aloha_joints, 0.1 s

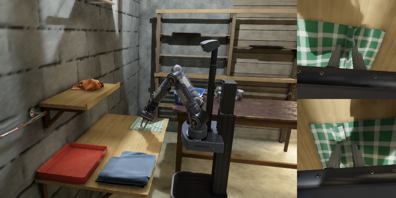R joints -2 35 14 112 -70 36 -16, 498 -138 23, 37 -4 -93, -92 9 -37, 23. L joints -35 43 -11 105 -47 30 -21, 499 35 24, 38 3 -93, 92 7 38, 23. Torso joints 414. Base. Camera 177 1826 770, 15 -95 -27, -99 -16 2
[-0.610, 0.754, -0.188, 1.832, -0.825, 0.520, -0.362, 0.21, -0.034, 0.612, 0.249, 1.959, -1.216, 0.623, -0.287, 0.21, 0.414, 0.000, 0.000, 0.000]

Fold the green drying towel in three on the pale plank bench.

[-0.536, 0.736, -0.105, 1.780, -0.746, 0.619, -0.485, 0.21, 0.012, 0.605, 0.309, 1.909, -1.081, 0.693, -0.441, 0.21, 0.414, 0.000, 0.000, 0.000]
